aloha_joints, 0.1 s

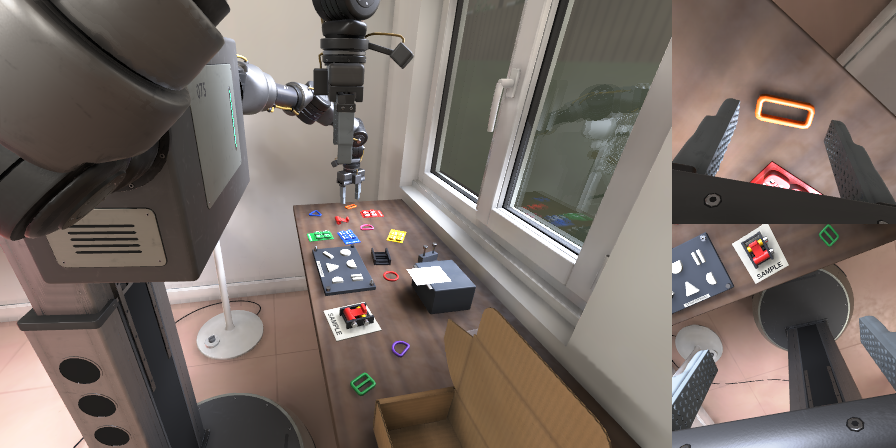R joints 132 -3 -87 117 -68 37 -142, 315 34 429, 0 0 -100, 0 -100 0, 110. L joints 75 62 -123 40 -51 28 25, 416 744 40, 0 0 -100, 82 57 0, 66. Torso joints 722. Base. Camera 271 -495 555, 6 89 -45, 100 -6 2
[1.313, 1.083, -2.146, 0.696, -0.893, 0.493, 0.428, 0.60, 2.300, -0.046, -1.524, 2.037, -1.194, 0.640, -2.485, 1.00, 0.722, 0.000, 0.000, 0.000]

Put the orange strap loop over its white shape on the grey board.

[1.248, 1.050, -2.136, 0.644, -0.848, 0.522, 0.446, 0.60, 2.301, -0.046, -1.523, 2.038, -1.194, 0.640, -2.484, 1.00, 0.722, 0.000, 0.000, 0.000]
